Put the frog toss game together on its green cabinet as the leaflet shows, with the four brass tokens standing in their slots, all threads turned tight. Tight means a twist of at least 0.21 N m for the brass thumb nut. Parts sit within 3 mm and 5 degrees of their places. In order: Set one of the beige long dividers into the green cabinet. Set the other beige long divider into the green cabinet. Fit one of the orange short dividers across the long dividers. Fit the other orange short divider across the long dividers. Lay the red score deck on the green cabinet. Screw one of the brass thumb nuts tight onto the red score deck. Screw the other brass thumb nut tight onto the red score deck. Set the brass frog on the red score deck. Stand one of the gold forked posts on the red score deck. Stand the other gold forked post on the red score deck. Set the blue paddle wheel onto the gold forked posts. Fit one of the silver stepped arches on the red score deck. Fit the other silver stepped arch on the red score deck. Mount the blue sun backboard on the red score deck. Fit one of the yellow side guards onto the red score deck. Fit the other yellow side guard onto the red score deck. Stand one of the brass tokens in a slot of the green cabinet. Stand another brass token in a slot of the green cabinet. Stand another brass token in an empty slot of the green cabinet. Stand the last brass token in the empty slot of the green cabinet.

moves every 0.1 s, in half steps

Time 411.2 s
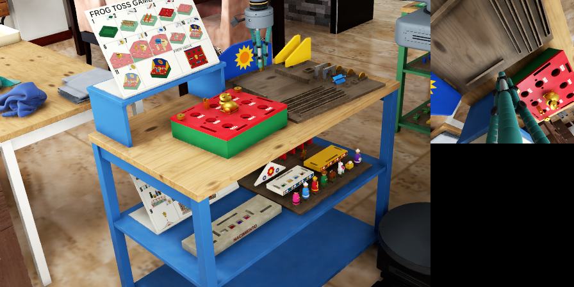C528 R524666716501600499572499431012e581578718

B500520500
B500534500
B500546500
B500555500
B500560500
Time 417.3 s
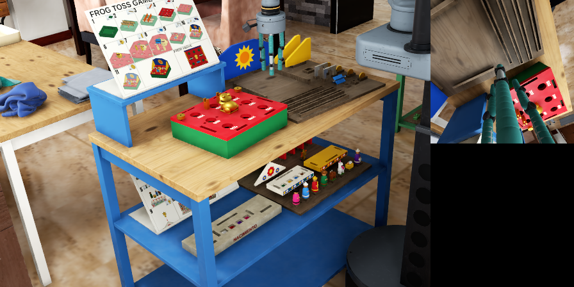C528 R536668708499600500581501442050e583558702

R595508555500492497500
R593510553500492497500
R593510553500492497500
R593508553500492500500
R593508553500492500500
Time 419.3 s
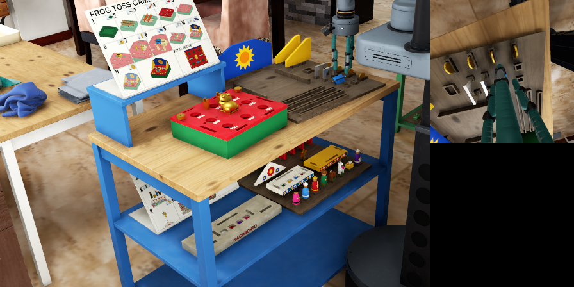C528 R607688749500600500592499460050e625561728

hold
R500510497499498502500
R500520497
R500528500
R500530500
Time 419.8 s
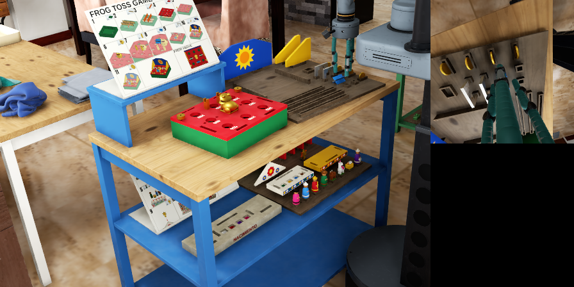C528 R607691748500600499592500461050e624564730

R500522500
R500512500
R500506500
hold
hold
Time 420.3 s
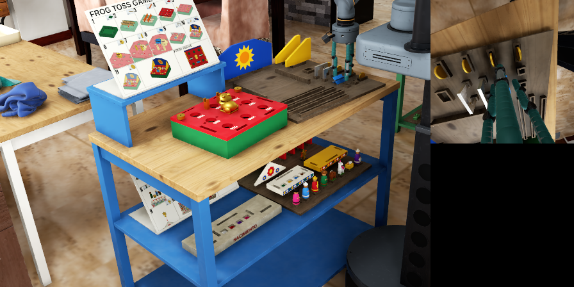C528 R607695748500600499592500461050e623567731

R500500500500500500460
R500500500500500500460
R500500500500500500460
R500500500500500500460
R500500500500500500463
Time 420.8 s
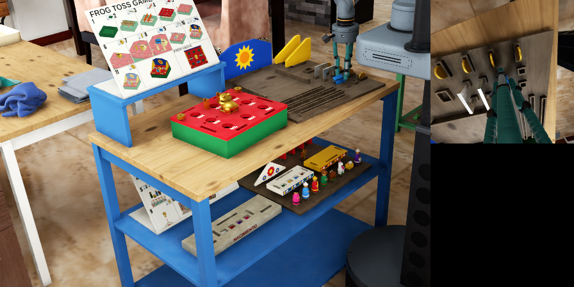C528 R607695748500600499592500461030e623567731

hold
hold
hold
hold
hold
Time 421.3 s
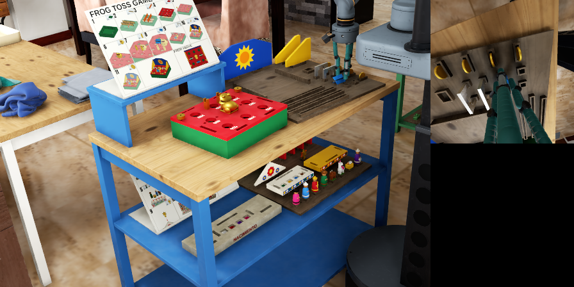C528 R607695748500600499592500461029e623567731

R497470498
R489442494
R466432478500498500500
R442440464
R421454455498496499500
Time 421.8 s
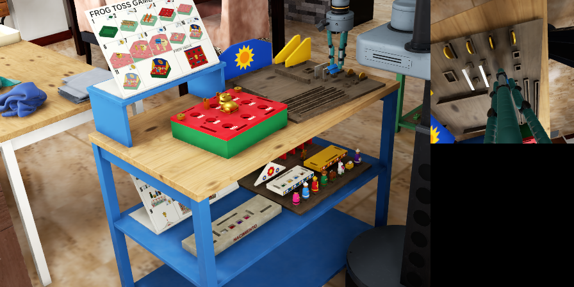C528 R598681743499600500592501462028e621556724

R410470449
R407478447498496499500
R410482446e447496463
R410482446499496502500e451504466
R408482445e449502467
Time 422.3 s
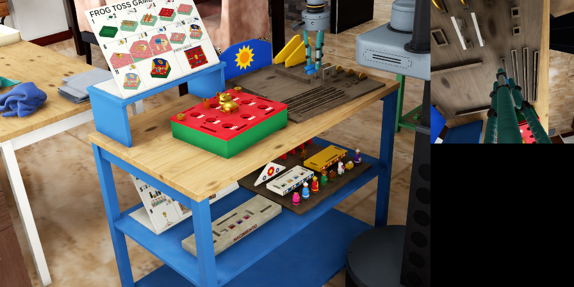C528 R573675729500600499594499465028e607554715

R407482447499496502500e448502469
R409484448500496500500
R409482448
R410482446502496501500
R410482446
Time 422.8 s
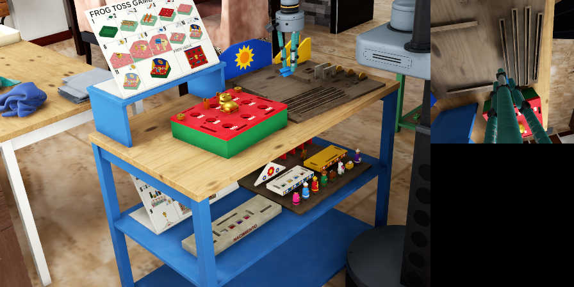C528 R549670715501600500595499468028e592555706

R409482448499496502500
R409482448499496502500
R409484448
R410482446502496501500
R410482446
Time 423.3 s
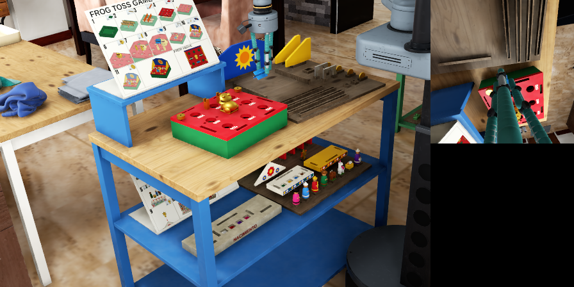C528 R524665701501600499596499471028e575559699

R410482446502496501500e438524466
R409482448e438530466
R409482448499496502500
R409484448499496502500
R407488447500496503500
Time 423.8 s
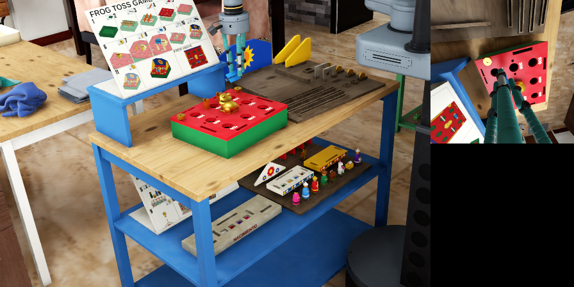C528 R500660687501600499597499474028e556566690

R409494448
R422514453502498501500
R439536464502498501500
R462548480
R485544493500498503500
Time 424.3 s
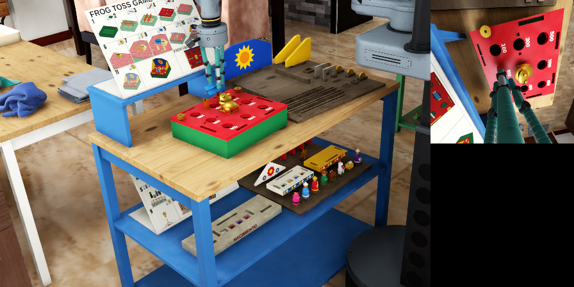C528 R483668677502600500597498476028e540577680

R499526502
hold
hold
hold
R500502500
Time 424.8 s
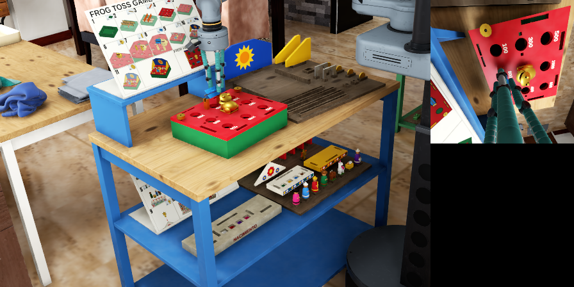C528 R483670677501600500597499476028e540579680

hold
hold
hold
R500506500502498501500
R499512502
R499516502
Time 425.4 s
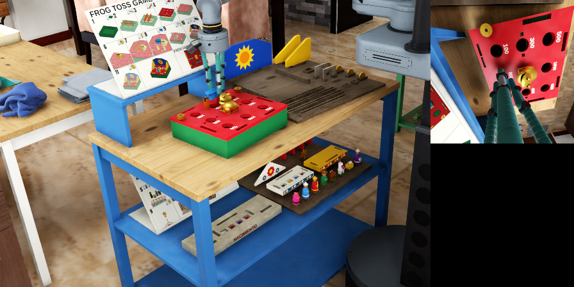C528 R483672678500600501597500477028e540580680

R497516500502500501500
R497512500505500504500
R499508502506500505500
R500508503503500505500
R500508500
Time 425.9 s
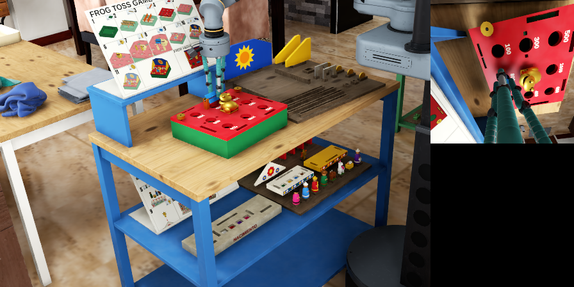C528 R483675678497600504597504477028e541581679

R500506500500500500500
hold
hold
hold
R499502502
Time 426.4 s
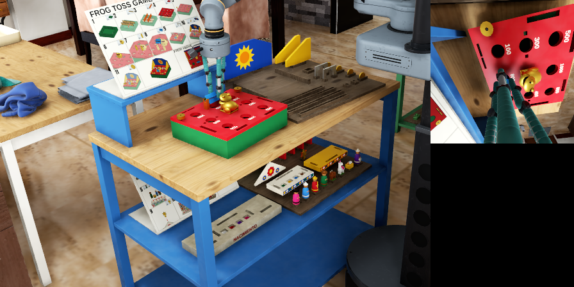C528 R483675678497600504597504477028e541581679

R499502502501500498513
hold
hold
hold
hold
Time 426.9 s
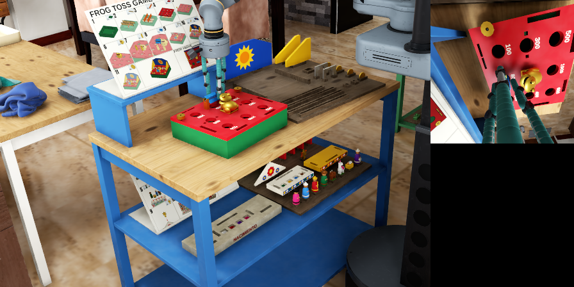C528 R483675678498600504597503477042e540582679

hold
R500484500
R503456502
R519438515500498500500
R547440537500494500500
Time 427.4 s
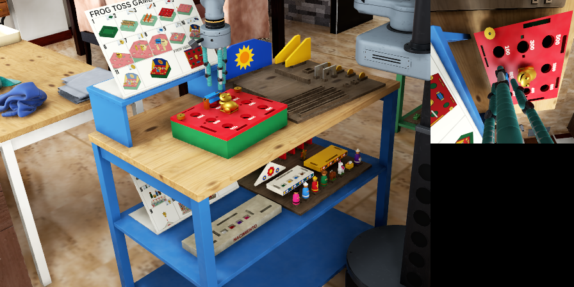C528 R484667679497600504597504478042e543576680

R568458559498492499500e565452549
R580482569498494499500
R584500572497494498494
R585506570498492496500
R584508572500492497500
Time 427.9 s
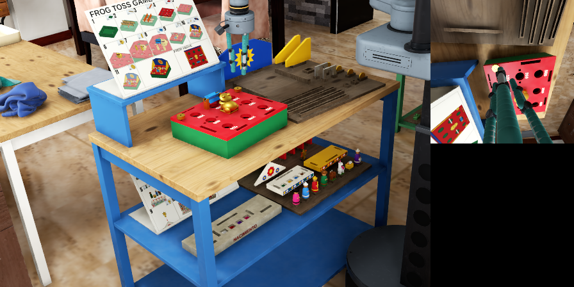C528 R507663698497600503599503486036e561565693

R585508570500494497500
R585508570498494496500
R584508572498492499500
R582508573498492499500
R584506572500492497500
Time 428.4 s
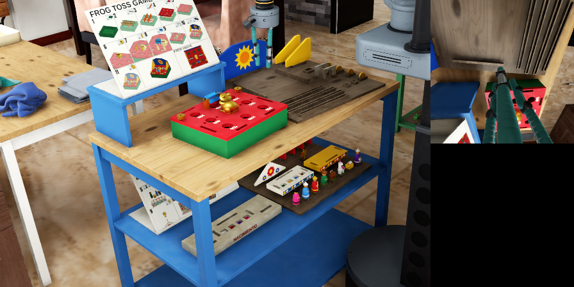C528 R530665717498600502600502492036e578558705

R583506569500492497500
R583508569500492497500e560496537
R584508572498492499500e560496540
R585508573498492499500
R584506572500492497500
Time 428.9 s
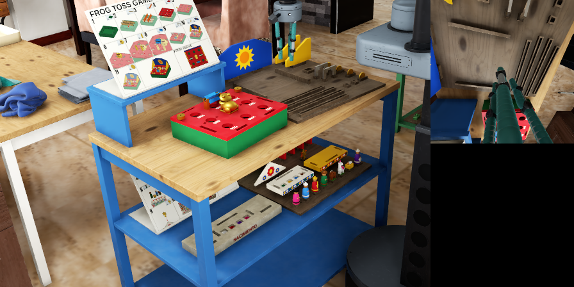C528 R552667736498600501600502500036e594556715

R582508570500492497500
R582508570498494499500
R585506573498494499500
R585508573500494497500
R582514570501494498500
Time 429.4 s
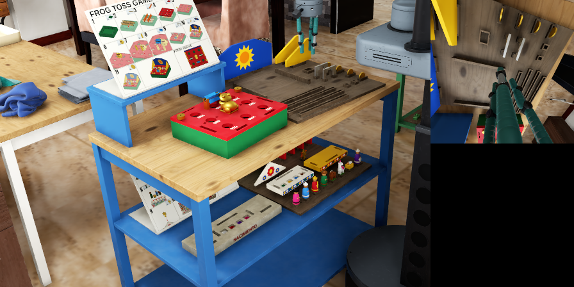C528 R575669755499600500600501507036e608555726

R573528563501494498500
R563544553498494499500e534536537
R543554536498494499500e518542532
R519554518
R502538504
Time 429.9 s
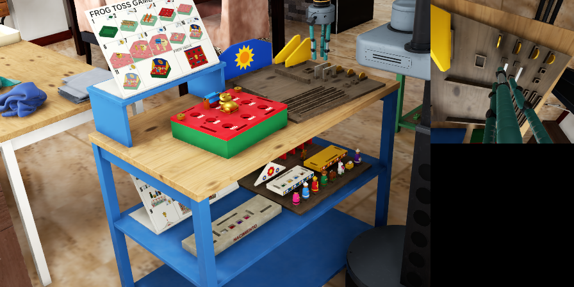C528 R587681765500600498599500512036e614563736

R498518499
hold
hold
hold
hold
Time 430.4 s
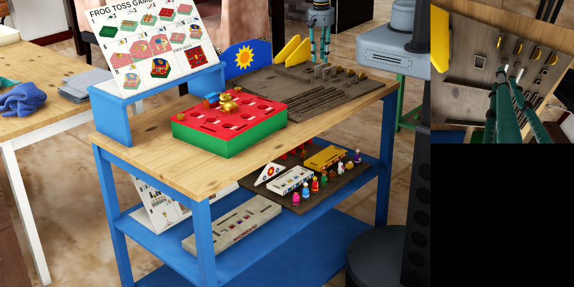C528 R587682765500600499599500511036e614565736

R502508501
R502518501
R502534501
R499544502
R500536500
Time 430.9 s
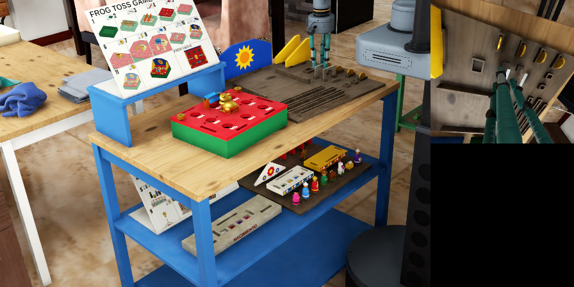C528 R587690765500600499599500511036e612569738

R500518500
R500506500
hold
hold
R500500500500498500464
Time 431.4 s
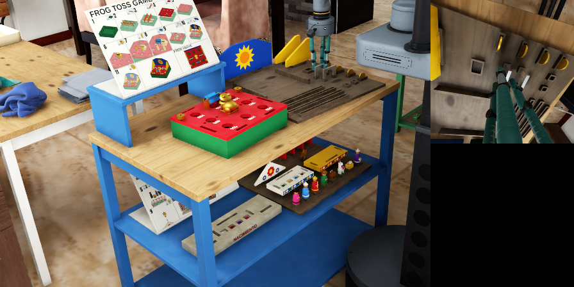C528 R587691765500600499599500512036e612571738

hold
hold
hold
hold
hold
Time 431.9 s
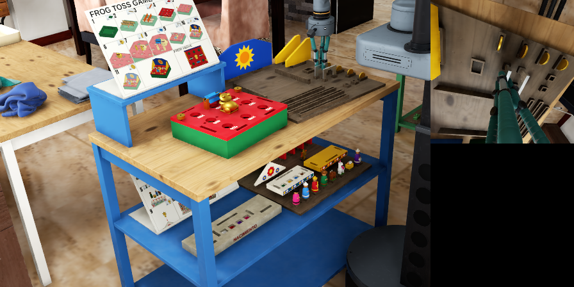C528 R587691765500600499599500512014e612571738

hold
hold
hold
hold
R498470496
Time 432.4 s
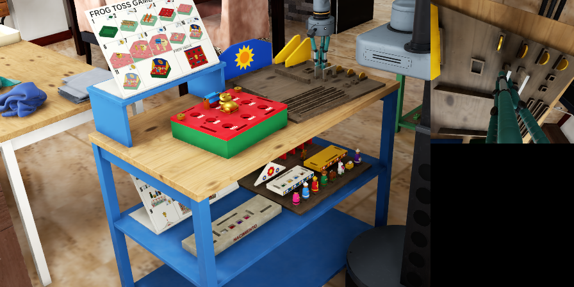C528 R587691765500600499599500512013e612571738

R490440490
R472430468
R452438444498498499500
R435454431500496497500
R429468423e463482447
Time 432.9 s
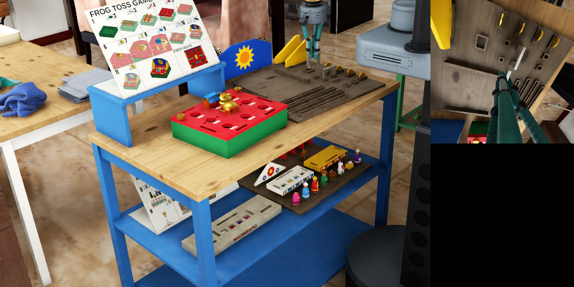C528 R575675753500600500599500514013e608559729

R425478420500498500500e459488449
R428480420499496502500e456490455
R427482419
R427480419
R427480419500496500500
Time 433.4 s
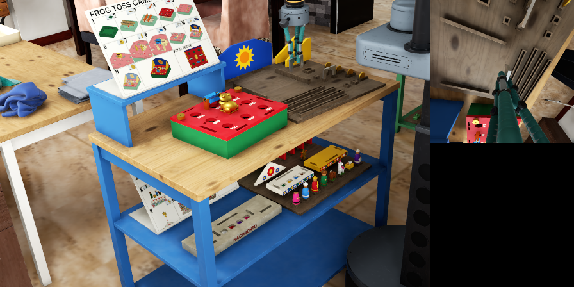C528 R556670731501600500599499516013e597556716

R427480419
R425480420499496502500
R425480420
R428480420500498500500
R428482420500496500500
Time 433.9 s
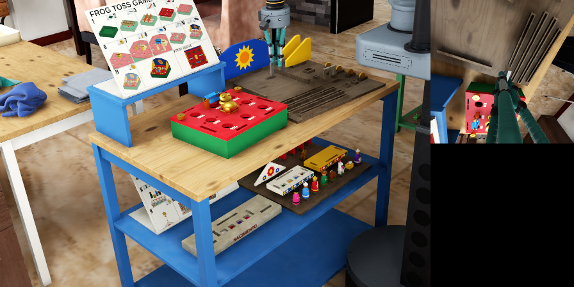C528 R536664710501600500598499519013e584555704

R427482419e458512456
R427480419499496502500
R428480420
R427482422500496500500
R425482420
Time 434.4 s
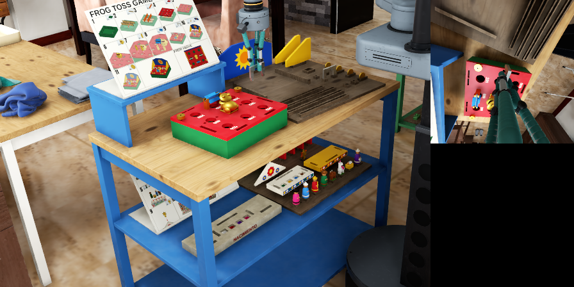C528 R516659688501600500597499522013e570558692

R427480419500498500500
R428480420500496503500
R428480420500496503500
R428482420
R425484420500498500500
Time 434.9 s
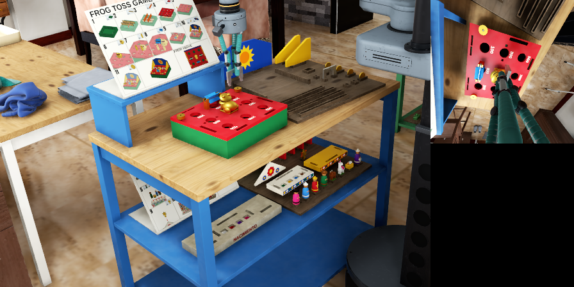C528 R497654667501600500597499524013e554563678

R425492420500496500500
R427502419500496503500
R430522421
R437544432500498503500
R455566454
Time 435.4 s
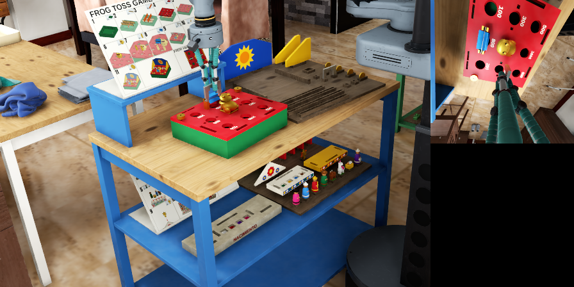C528 R479660647502600500596498527013e536575661

R474578474500498503500e481568479
R489570491e494554495
R497554500
R499530502
hold
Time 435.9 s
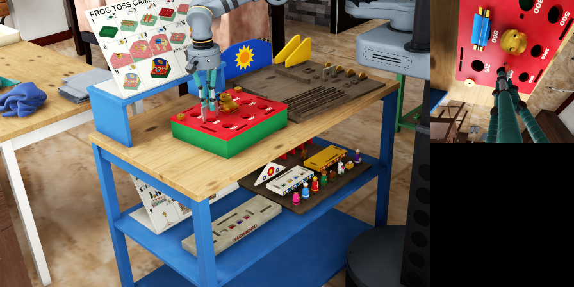C528 R477674645500600500596500527013e533587658

hold
hold
hold
hold
R500502503502498501500
R502504504
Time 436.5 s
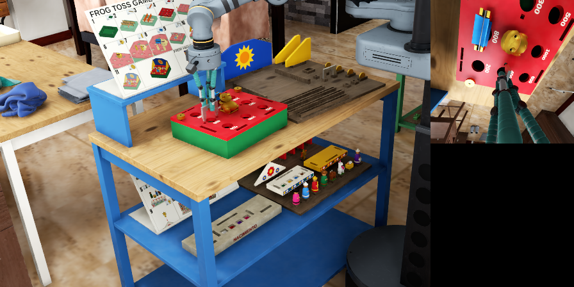C528 R477674645500600501596500528013e533587658

R502506504500498503500
R500508503
R500512500
R498516499
R500518500
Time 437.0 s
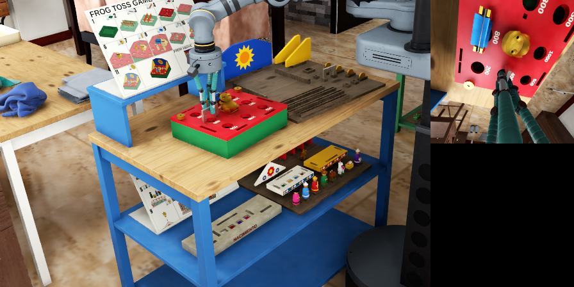C528 R477677646499600500596501529013e533588658

R500516500
R500510500
R500504500
hold
hold
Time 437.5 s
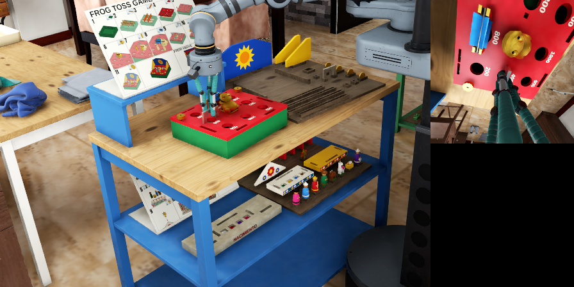C528 R477678646499600501596501529013e533589658

R500504500500500500516
hold
hold
hold
hold
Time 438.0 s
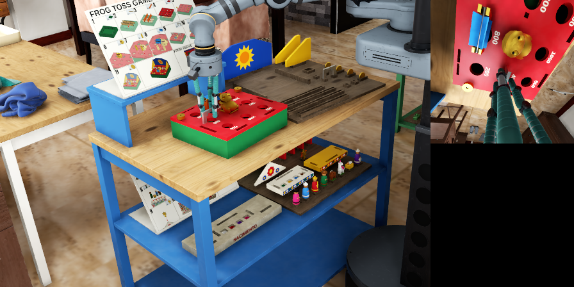C528 R477679646499600501596501529029e533589658

hold
R500484500
R500456500
R508432509
R524420521498502499500
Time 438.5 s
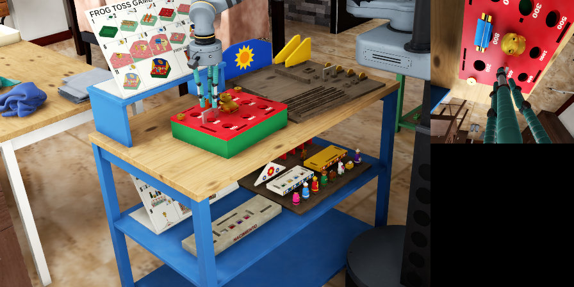C528 R478668647498600501596501529029e535583659

R544430540
R562454560500504497500
R574480571
R577496574500504497500
R578504572500502497506e566474558
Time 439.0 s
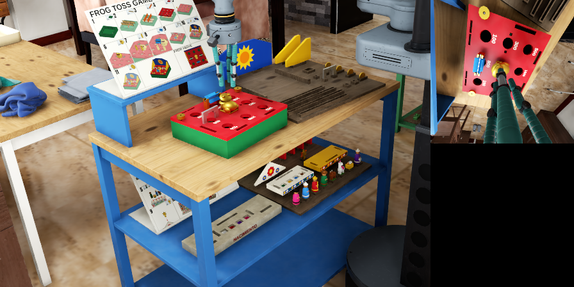C528 R495660664499600500597501526029e550568673

R578506572498502499500
R578508575498504499500
R578508575500504497500
R577508574500504497500
R578508572
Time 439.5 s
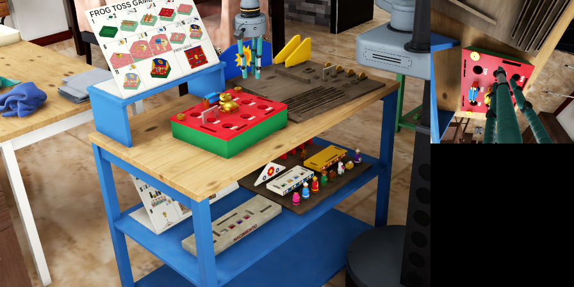C528 R516662683499600500597501523035e568561687

R577506574500504497500
R577506574
R577508574501504498500
R577508574
R577506574500504497500
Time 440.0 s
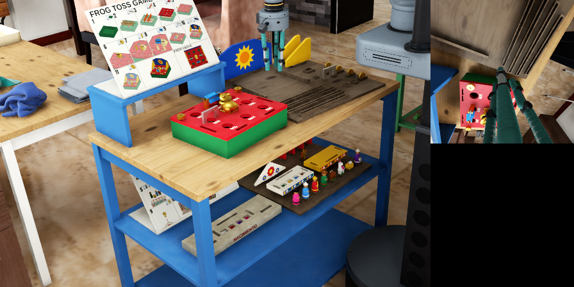C528 R537664703499600500598501520035e584555697

R577506574e554490538
R577508574500504500500
R577508574500504500500
R577506574
R576508575500502497500
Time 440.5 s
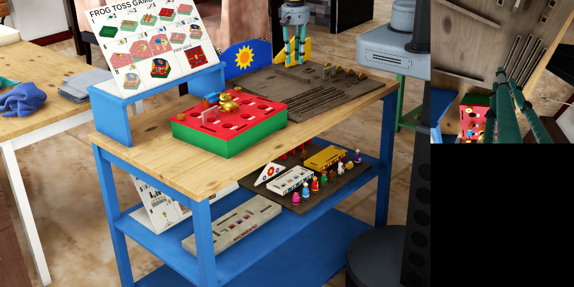C528 R558666723499600500598501517035e598552708

R576508575501504498500
R577506574501504498500
R578506572501504498500
R578508572e553506537
R577512574500502500500
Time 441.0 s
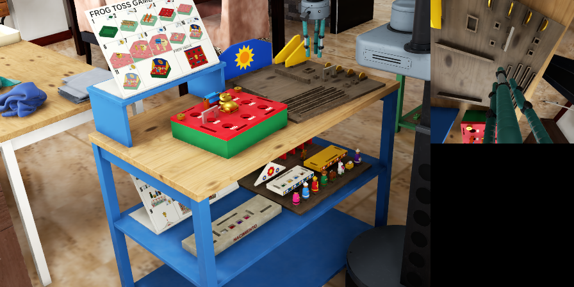C528 R579668742500600499599500515035e612551718

R577516574500504500500
R567528566501504498500
R555544554
R534552535501502498500
R516552515
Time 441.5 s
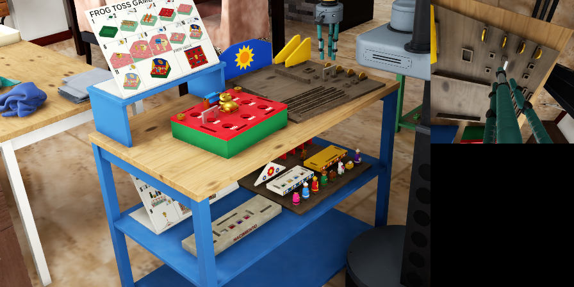C528 R593678756500600499599500512035e619558729

R503538505
hold
R500502500
hold
hold
